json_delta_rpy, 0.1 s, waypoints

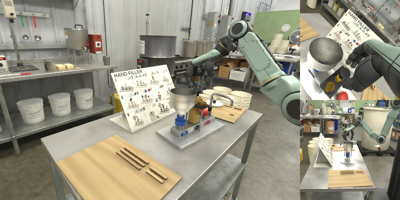R 550 -29 234, 1 5 -100, 94 35 3, 43, tips 20 25 148, 31 87 150, 8 87 150, -13 49 80. Base. Camera 121 613 437, 71 -60 -36, -64 -77 3

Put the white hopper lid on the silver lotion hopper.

{"arm": {"position": {"x": 0.2, "y": -0.5, "z": 4.9}, "grip": 0.35, "thumb": {"thumb_x": 0.0, "thumb_y": 0.1, "thumb_z": 0.0}, "index": {"index_x": 0.0, "index_y": -1.5, "index_z": 0.0}, "middle": {"middle_x": 0.0, "middle_y": -1.0, "middle_z": 0.0}, "ring": {"ring_x": 0.0, "ring_y": -0.4, "ring_z": 0.0}}, "base": {"forward": 0.1, "left": 0.0, "turn_left": 0.0}}
